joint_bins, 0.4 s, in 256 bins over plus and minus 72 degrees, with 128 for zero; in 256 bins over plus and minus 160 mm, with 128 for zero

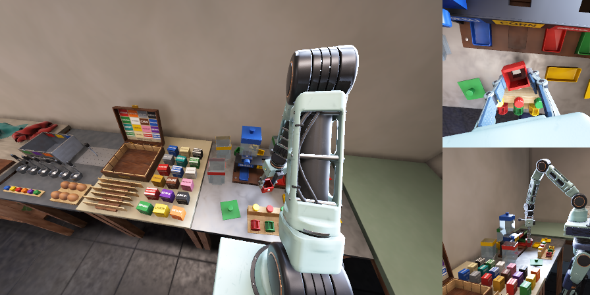R joints -7 41 -14 123 31 21 -54, 422 -34 123, -1 2 -100, 35 -94 -2, 55. Torso joints 437. Base. Camera -2 147 832, 67 10 -74, 15 -99 0

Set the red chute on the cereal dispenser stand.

127 124 111 104 118 162 147 91 128 128 128 128
